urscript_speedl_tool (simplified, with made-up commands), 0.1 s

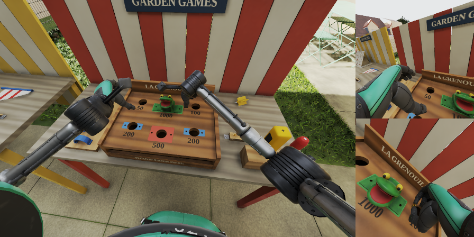R 32 436 465, 1 100 5, 1 -5 100, 1, tips 18 34 107, 19 56 108, 7 43 71, -10 41 62, -21 39 57. L -195 323 382, 24 78 57, 59 35 -73, 84, tips 15 3 124, 21 -96 125, 4 -96 125, -12 -97 122, -28 -97 106. Base. Head 8 45. Camera 1334, -1 76 65, 100 1 0

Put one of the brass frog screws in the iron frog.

right: speedl(in_tool([0.055, 0.014, 0.070, -0.01, 0.02, -0.09]), a=5)
right: rq_move(255)
right: set_thumb([0.000, 0.000, 0.000])
right: set_index([0.000, 0.000, 0.000])
right: set_middle([0.000, 0.000, 0.000])
right: set_ring([0.000, 0.000, 0.000])
right: set_little([0.000, 0.000, 0.000])
left: speedl(in_tool([0.000, 0.000, 0.000, 0.00, 0.00, 0.00]), a=5)
left: rq_move(32)
left: set_thumb([0.000, 0.000, 0.000])
left: set_index([0.000, 0.000, 0.000])
left: set_middle([0.000, 0.000, 0.000])
left: set_ring([0.000, 0.000, 0.000])
left: set_little([0.000, 0.000, 0.000])
set_base([0.000, 0.000, 0.00])
set_head([0.00, 0.00])
